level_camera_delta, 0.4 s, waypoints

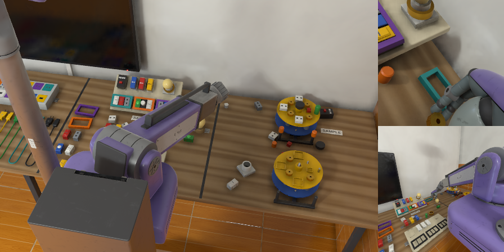R 72 1269 1314, 0 100 0, -22 0 98, 18, tips 15 30 122, 24 62 122, 6 63 122, -8 30 72, -17 31 63. Base. Camera 1312, 0 72 69, 100 0 0

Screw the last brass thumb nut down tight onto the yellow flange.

R544413463500483500485t501511497i499495499m500494498r500498494l500500494 B500500500
